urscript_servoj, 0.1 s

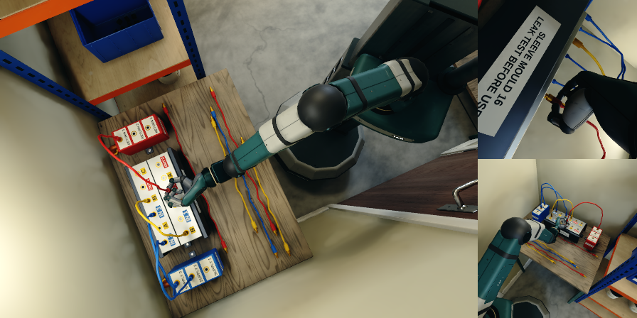R joints 40 55 95 -60 -77, 612 -495 137, 24 -96 -14, 96 21 17, 0, tips 18 36 105, 19 57 107, 7 45 63. Torso joints 657. Base. Camera 522 -269 1032, -11 -6 -99, -42 91 -1
servoj([0.6912, 0.9638, 1.6607, -1.0431, -1.3440])
rq_move(254)
set_thumb([0.018, 0.036, 0.105])
set_index([0.019, 0.057, 0.107])
set_middle([0.007, 0.045, 0.063])
set_torso([0.657])
set_base([0.000, 0.000, 0.0000])

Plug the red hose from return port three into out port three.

servoj([0.6928, 0.9781, 1.6376, -1.0258, -1.3402])
rq_move(255)
set_thumb([0.022, 0.058, 0.092])
set_index([0.024, 0.033, 0.087])
